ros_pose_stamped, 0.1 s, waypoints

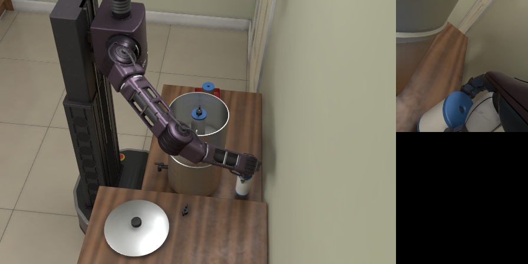R 528 -240 11, 0 0 -100, 26 97 0, 46, tips 13 9 104, 20 68 105, 5 68 105, -8 33 49, -18 34 44. Base. Camera 414 -1299 1368, -4 67 -74, 99 11 4
pose: {position: {x: 0.5280, y: -0.2405, z: 0.0110}, orientation: {x: -0.129, y: -0.992, z: 0.001, w: 0.001}}
gripper: {position: 0.0461}
thumb: {thumb_x: 0.0127, thumb_y: 0.0091, thumb_z: 0.1044}
index: {index_x: 0.0199, index_y: 0.0678, index_z: 0.1052}
middle: {middle_x: 0.0049, middle_y: 0.0676, middle_z: 0.1051}
ring: {ring_x: -0.0082, ring_y: 0.0333, ring_z: 0.0490}
little: {little_x: -0.0182, little_y: 0.0344, little_z: 0.0439}
base: {forward: 0.0000, left: 0.0000, turn_left: 0.000}

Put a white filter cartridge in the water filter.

pose: {position: {x: 0.5281, y: -0.2399, z: 0.0699}, orientation: {x: -0.133, y: -0.991, z: 0.000, w: 0.000}}
gripper: {position: 0.0323}
thumb: {thumb_x: 0.0135, thumb_y: 0.0250, thumb_z: 0.1025}
index: {index_x: 0.0190, index_y: 0.0585, index_z: 0.1042}
middle: {middle_x: 0.0049, middle_y: 0.0595, middle_z: 0.1032}
ring: {ring_x: -0.0083, ring_y: 0.0338, ring_z: 0.0486}
little: {little_x: -0.0181, little_y: 0.0348, little_z: 0.0434}
base: {forward: -0.0001, left: 0.0001, turn_left: 0.000}
